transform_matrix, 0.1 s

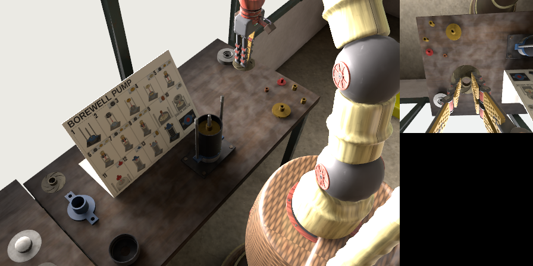R 474 -400 215, 1 -1 -100, 15 99 -1, 25. Base. Camera 82 470 1060, 33 -49 -81, -84 -55 -1
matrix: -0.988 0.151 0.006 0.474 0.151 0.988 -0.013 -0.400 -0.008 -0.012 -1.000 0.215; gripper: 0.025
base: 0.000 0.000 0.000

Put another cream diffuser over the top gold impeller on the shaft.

matrix: -0.988 0.151 -0.001 0.468 0.151 0.988 -0.002 -0.352 0.000 -0.002 -1.000 0.246; gripper: 0.000
